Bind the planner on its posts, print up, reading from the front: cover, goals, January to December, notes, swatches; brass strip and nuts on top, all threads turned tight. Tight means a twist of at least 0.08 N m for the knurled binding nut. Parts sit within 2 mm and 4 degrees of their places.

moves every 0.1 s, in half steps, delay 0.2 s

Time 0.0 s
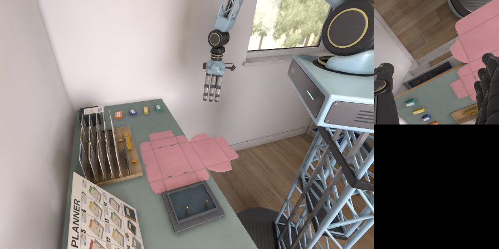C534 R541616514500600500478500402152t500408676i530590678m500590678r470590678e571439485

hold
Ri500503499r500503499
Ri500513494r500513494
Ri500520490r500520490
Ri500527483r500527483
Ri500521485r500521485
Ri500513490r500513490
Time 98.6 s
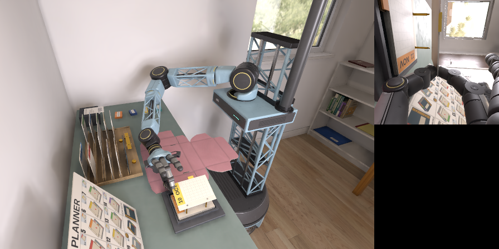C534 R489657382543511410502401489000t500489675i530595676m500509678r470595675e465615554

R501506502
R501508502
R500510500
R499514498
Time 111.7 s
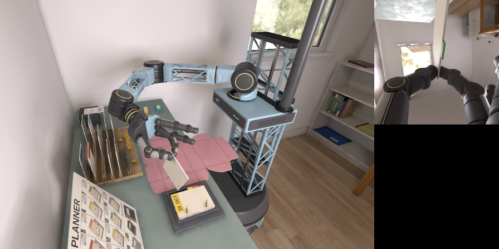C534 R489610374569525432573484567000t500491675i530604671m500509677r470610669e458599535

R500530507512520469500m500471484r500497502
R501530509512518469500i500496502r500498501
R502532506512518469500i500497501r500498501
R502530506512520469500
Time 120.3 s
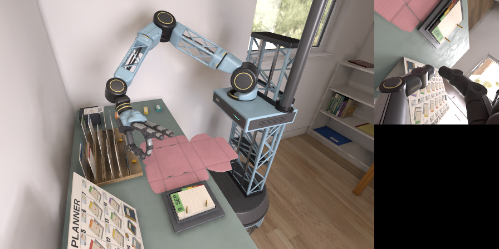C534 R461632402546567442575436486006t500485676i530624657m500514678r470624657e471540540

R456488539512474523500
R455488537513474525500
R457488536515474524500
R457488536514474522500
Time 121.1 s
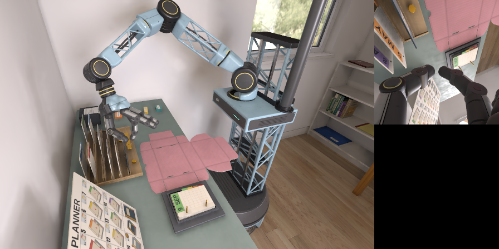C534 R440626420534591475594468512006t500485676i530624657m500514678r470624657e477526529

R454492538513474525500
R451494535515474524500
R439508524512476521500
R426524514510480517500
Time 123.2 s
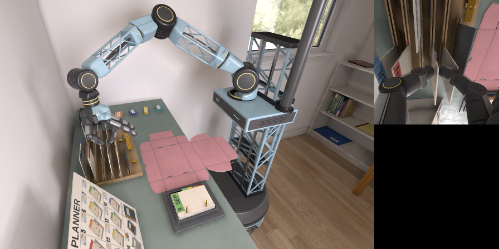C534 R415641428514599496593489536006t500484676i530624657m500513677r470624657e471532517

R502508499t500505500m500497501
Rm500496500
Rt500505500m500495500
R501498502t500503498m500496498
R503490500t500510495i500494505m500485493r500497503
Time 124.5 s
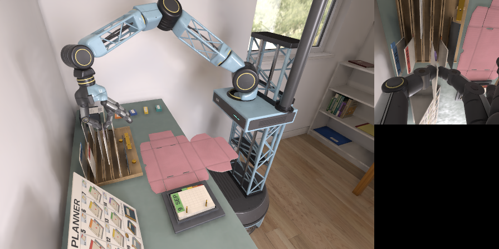C534 R415615428513599495592490537000t500489675i530607670m500508677r470608669e479521518

R539418516i500492504r500492505e540452518
R555436522e545448529
R542464517i500496502r500497501
Ri500497501r500499500
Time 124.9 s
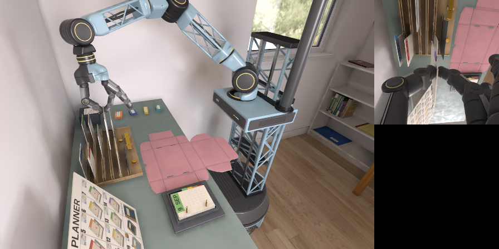C534 R422597431512599495592490537000t500489675i530598675m500508677r470599675e487511522

hold
Ri500498501r500497501
R506500498499500498500t500514493m500477488
R529504475487496492500t500510496m500483493r500497501
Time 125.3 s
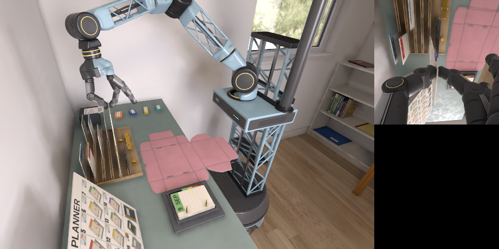C534 R424596432513599496592490537000t500489675i530595676m500508677r470598675e488510523

R554508452475492486500t500507497i500499500m500488495
R567510442469492481500t500506498m500490496
R569512438468490479500t500504499m500492497
R569512438468490479500t500503499i500502499m500494498r500501499
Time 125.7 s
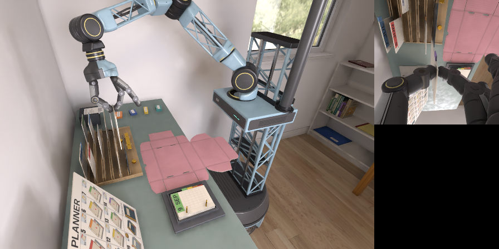C534 R432597425520597485590488542000t500488675i530594676m500509677r470594676e487511525

R569512438466490480500i500505498m500495498r500504498
R569512438466490480500t500503499i500508497m500496498r500508497
R569512438466490480500t500502499i500509496r500509496
R568512437465490478500i500508495m500497498r500509495
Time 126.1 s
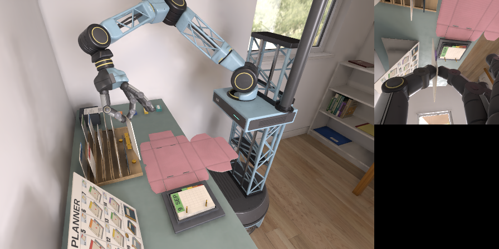C534 R447600411535587466585486551000t500487676i530597675m500509678r470597675e482519532

R571512437465492478500i500507495m500497499r500507495
R569514438466492480500i500507496r500507496
R568514437466490480500i500506497r500505497
R569514435466490480500i500504497r500504497
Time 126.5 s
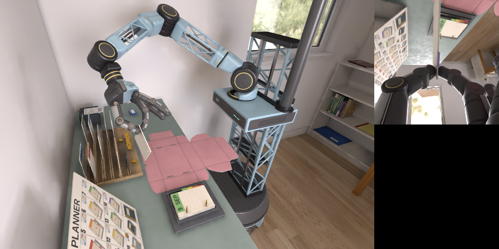C534 R464603396551569448578488561000t500487676i530608669m500510678r470609669e472537537

R568516437466490477500t500501500i500502498r500503498
R571514437468490479500i500502498m500497499
R568514437466492480500
R559512445471494484500i500502499r500501499e468624483
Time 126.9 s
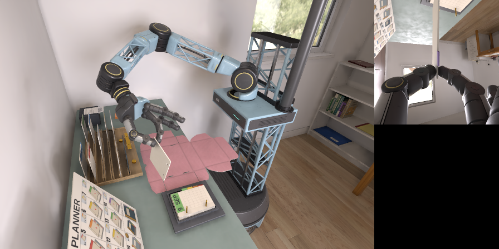C534 R477605384562550440573491568000t500487676i530612666m500510678r470613666e465553536

R544510459478494486500t500502499e476620483
R525506477487496492500e486580488
R510502493495500496500
hold
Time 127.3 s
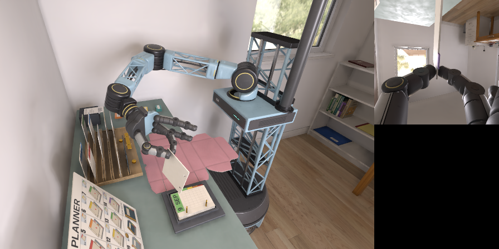C534 R488607373570532436568496573000t500487676i530615665m500510678r470614665e458577532

hold
Rt500503499i500501499m500494498r500501499
R502500499499500498500t500509496i500499501m500485493r500499501e498520501
R501506502503504493500t500516492i500495504m500475487r500495504e497544502
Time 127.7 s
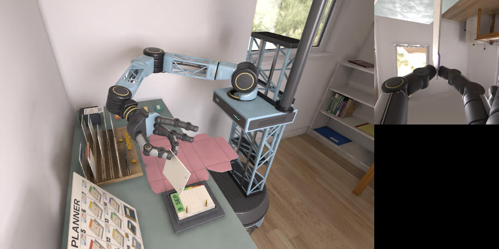C534 R489607373570531436568496573000t500487676i530615665m500510678r470615665e457581532

R500516503508506484500t500520490i500492505m500471483r500492505e497556507
R499524506514510478500i500492505r500492505
R499528506517514473500i500492505r500492505e502544516
R500530507516514471500i500492505r500492505e504538522
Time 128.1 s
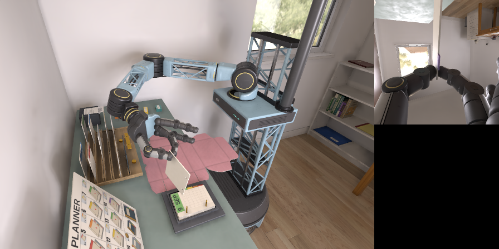C534 R489610373570527434571485569000t500489675i530608670m500508677r470608669e457590533

R500530507515514470500i500492504r500492504e504530519
R502530506518514470500
R502530506518514470500i500496502r500495502
R499530506516514471500i500496501
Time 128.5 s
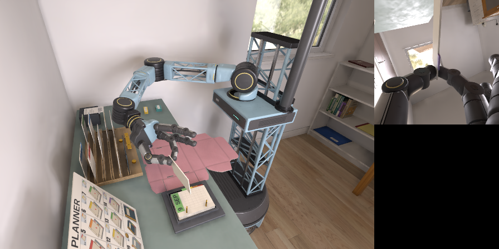C534 R489616375568521430572461558000t500489675i530598675m500508677r470598675e458596538

R502530506516514471500
R502532506518514470500
R500534507518516470500
R501534509516516471500
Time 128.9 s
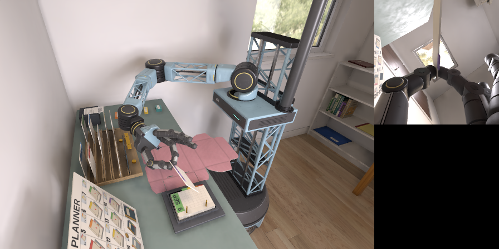C534 R489622375565516426567442546000t500489675i530594676m500508677r470596676e459599541

R503536508516514471500
R503540508518512470500
R501542509518514470500
R501540509517514473500
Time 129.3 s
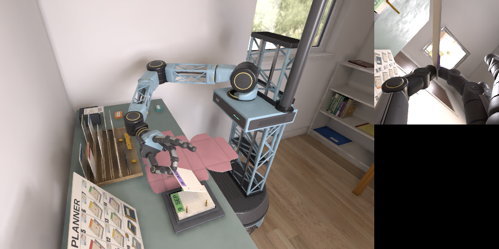C534 R489629377559512421556423530000t500489675i530594676m500508677r470596676e460603545

R503542508517514473500
R503544508518514470500
R501544509518514470500
R501544509518514470500
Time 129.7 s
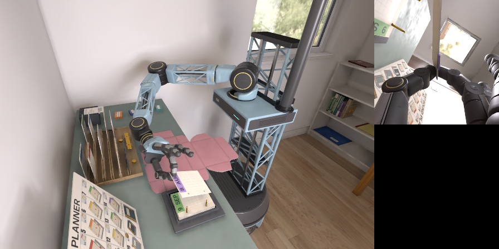C534 R490639378553511416540410514000t500489675i530594676m500508677r470596676e461606549

R501544509518516470500
R503544510518516470500
R503540510517514473500
R502534506514510478500
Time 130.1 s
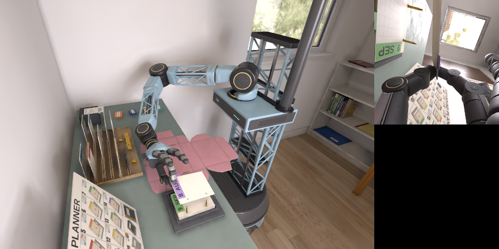C534 R490649381545510411516401497000t500489675i530594676m500508677r470596676e464611553

R501526504510508483500
R502514503506504491500
R501504502503502498500
hold
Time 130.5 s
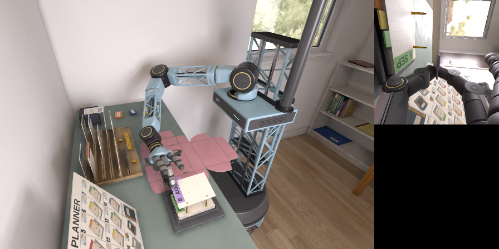C534 R490655382541512409503401488000t500489675i530594676m500508677r470596676e464613555

hold
R502504499500502500500
R504510499501504502500
R504510499501504502500
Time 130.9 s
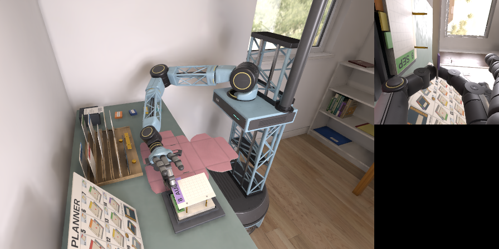C534 R490655382540513409503401488000t500489675i530594676m500508677r470596676e464612555

R503506500
R503502500500502500500
hold
R500500500
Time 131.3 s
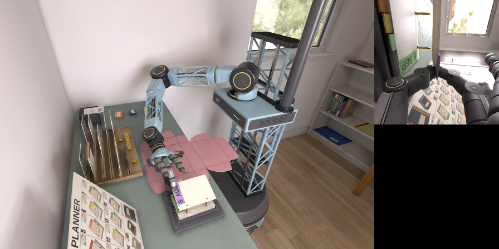C534 R491657382538513408503401487000t500489675i530594676m500508677r470596676e465614556

hold
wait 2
R500502500
R500506500
R500510500
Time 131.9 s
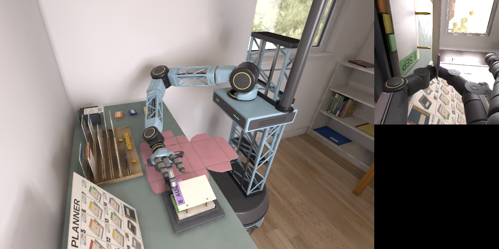C534 R491657382538513408503401487000t500489675i530594676m500508677r470596676e465615556

R500512500
R500514500
R500514500503500500500
R500512500506500501500
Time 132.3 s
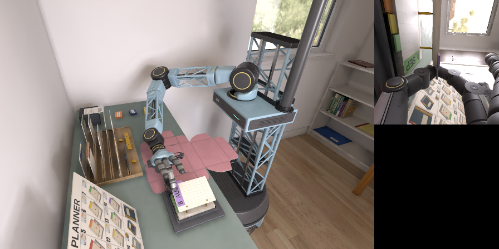C534 R491659381538513408503401487000t500489675i530594676m500508677r470596676e465616556

R502508499507500503500
R500506497508500504500
R500504497508500504500
R502502499507500503500
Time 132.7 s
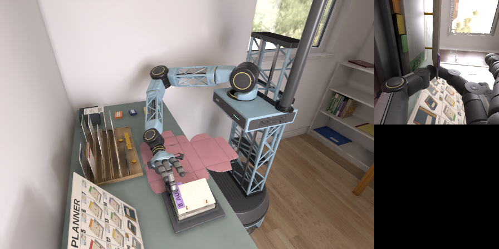C534 R491662381537517409504401483000t500489675i530594676m500508677r470596676e465614554

hold
hold
hold
R500498500t500510496m500485493
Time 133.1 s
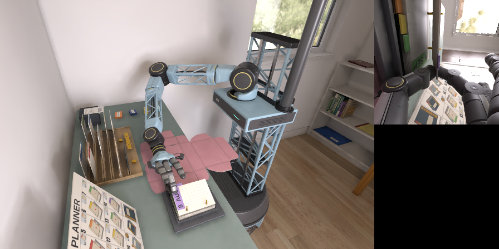C534 R491662381537521410506402480000t500489675i530594676m500508677r470596676e463609552

R497496500t500499500m500499500
R496494498m500501500
R489494495e497492492
R470496489t500500499m500500499e494488485
R457496484500498500500t500499499i500502499m500501499r500502499e490480480
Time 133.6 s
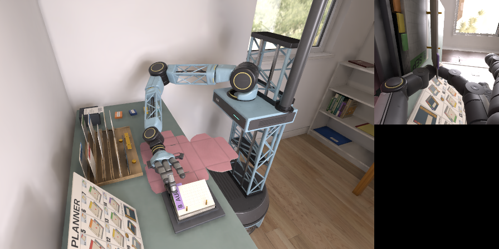C534 R490661381537521410506402480000t500487675i530594676m500510678r470596676e463608552

R463474490503492508500t500498500i500504498m500502500r500504498e487442475
R477450502504484516500i500512494m500503501r500513493e487400475
R488430514506478523500i500519490r500519489e493380480
R490426517509476526500t500499501i500516491r500519488e500384480
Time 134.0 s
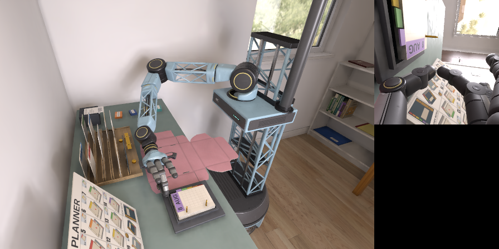C534 R483658379540524411511403479002t500486675i530597674m500511677r470598674e461602548

R484432522510474525500t500499501i500516489m500501500r500513490e506388481
R475440523509474526500i500511491m500501500r500509493
R461452525509474526500t500499500i500508493m500501500r500506495
R454462528511472526500
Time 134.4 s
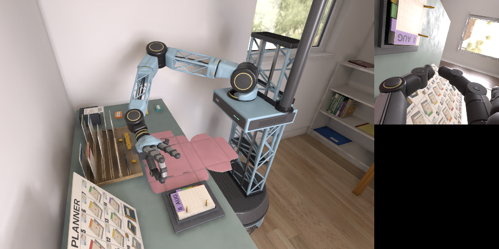C534 R480643383549537421532408477005t500484676i530618662m500513678r470619661e461577544

R445470530511472526500i500502498
R438476530509474526500r500501499
R433484531509474526500i500501500
R432486532510474525500
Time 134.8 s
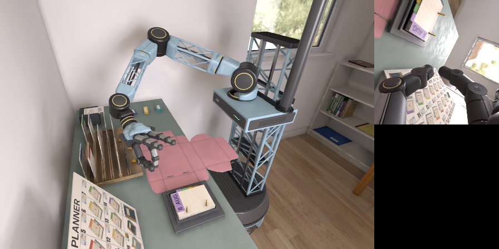C534 R468635390555554436556419480007t500484676i530624657m500514678r470624657e464557537

R430486533511474526500
R431486535510474527500
R431486535510474527500
R433488533511474526500
